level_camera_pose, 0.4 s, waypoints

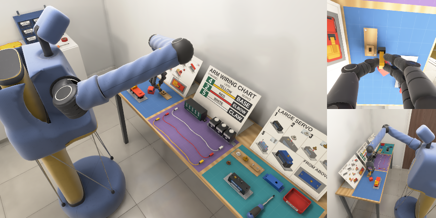R -46 1053 1368, -4 100 1, -80 -2 -61, 6, tips 0 -15 176, 15 14 178, -15 14 178. Base. Camera 1154, 0 69 72, 100 0 0
R488763592496600501420498439006t500500500i500500500m500500500 B500500500

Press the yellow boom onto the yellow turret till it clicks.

R454751595497600499420497440000t500524488i500482492m500482492
